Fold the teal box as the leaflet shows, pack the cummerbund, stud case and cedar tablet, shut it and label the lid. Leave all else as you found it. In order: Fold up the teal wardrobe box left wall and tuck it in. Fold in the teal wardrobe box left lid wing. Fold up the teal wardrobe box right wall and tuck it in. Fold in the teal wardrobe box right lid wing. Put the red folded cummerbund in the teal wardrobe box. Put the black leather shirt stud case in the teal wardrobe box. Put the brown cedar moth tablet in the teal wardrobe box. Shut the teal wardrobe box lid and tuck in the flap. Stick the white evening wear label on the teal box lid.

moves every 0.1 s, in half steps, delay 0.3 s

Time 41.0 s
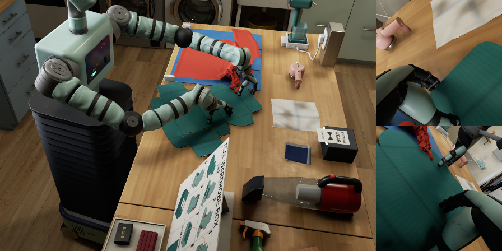C542 R540767554507600504585492552081t513489603i518589604m503589606e455730502 L572765593473596489411471465050t513492605i518429606m504430605e501716634

Rt502506502 L496496499i500503500
Rt502506502
Rt502508502 Li500504499
R498502499498500503500 L494496498500500503500
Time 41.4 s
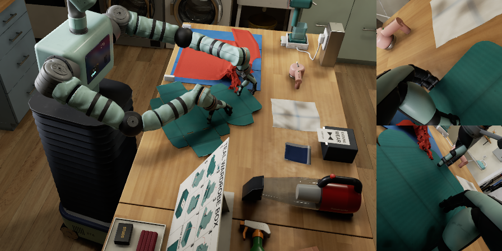C542 R540767554507600504585492552081t513489602i518589604m504590605e455730502 L572765593473596489411471465050t513492605i518428606m504430605e501716634

R500506500495500509500t502506501 L492494497
R502510501494500511500t501504501m499499501 L491492495499500502500
R500512500493500512500t500502500 L491490495
R498514499t499499500 L492490497504500488500i501505501
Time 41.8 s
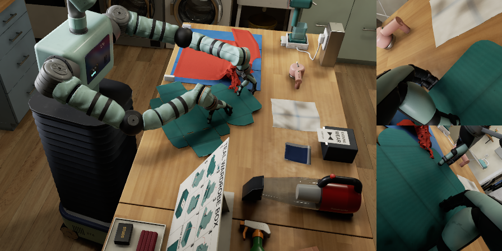C542 R540767554503600502585496552081t514492603i518589604m504590604e456728504 L571765593472595489411470464049t513491605i518429605m504430605e501716633

Rt498496500 L494490495511500473500
Rm500501502 L491488493513502467500i500507501
Rt499497499 L485486490513502467500i500508500
Rt500499500 L480486489515500466500i500509500e493506525
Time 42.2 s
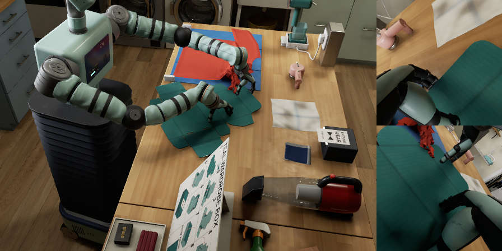C542 R540767555501600500585499553081t514492604i518589604m503589604e457726506 L570764593481598493409480463051t513491605i518427605m504430605e500718637

Rm500502502 L479486488515500466500
L476486486515502466500i500510500
Rm499503502 L471488485513502467500
Rm499503502 L464488481511500470500
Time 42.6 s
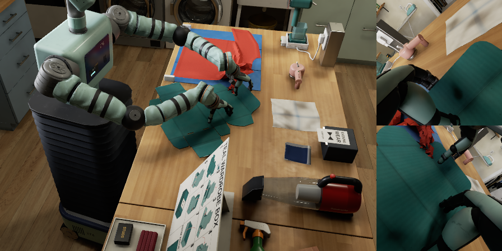C542 R540767555501600500585499553081t513490603i518589604m504588604e457726506 L568761592507600503408508463050t513492605i518428605m504430605e499720643

Rm499503502 L458488479510500475500
L455494480505500491500
Rm499503501 L458496482498500506500i500506499
Rm499503501 L473498489498502509500
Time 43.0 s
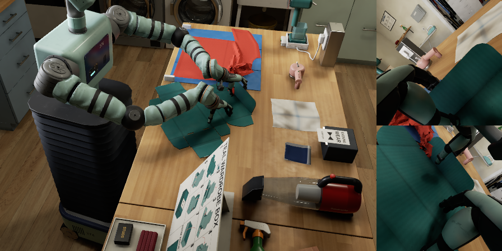C542 R540767554501600501585499553081t513490603i518589604m504589606e457726506 L561759589529595511412531465048t513492605i518432606m504430605e497724645

Rm499504501 L491498495499502504500
Li500505499
hold
Rm498505500 Li500504500
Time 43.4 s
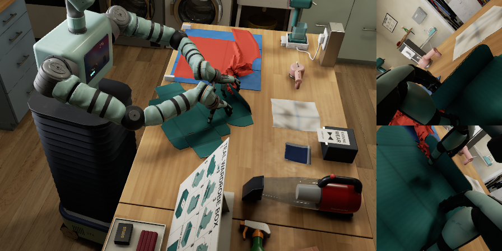C542 R540767554501600501585498553081t513490603i518589604m504589606e457726506 L555759587526596510411528465048t513492605i518432605m504430605e496726644

hold
Rm498505499 L512494507499496504500
L531488522496490512500i500504500
L540490527492490519500
Rm498505500 L540498524487496526500i500502500e513472500
L538488520487500526500
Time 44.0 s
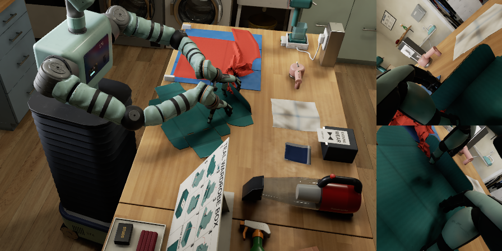C542 R540767554501600501585499553081t513490603i518589604m504589605e457727506 L558758589521597510411523461048t513492605i518432605m504430605e497725644

L533468516489500520500i500499500m500499500
L528458520493504512500t500506500i500492500m500494500
L523458526494512508500i500491500
L512468533495522503500
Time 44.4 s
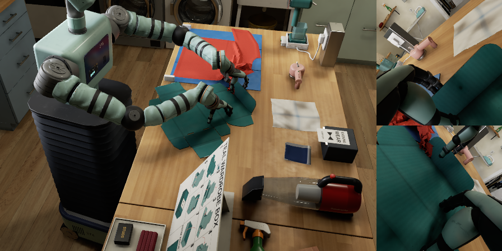C542 R540767554501600501585499553081t513490603i518589604m504590605e457727506 L565755593503600502409504459047t513492605i518434605m504430605e499719643

L503482538494528501500
Rm498505501 L496490540494530498500
L493492541492532497500
L490496548491530498500
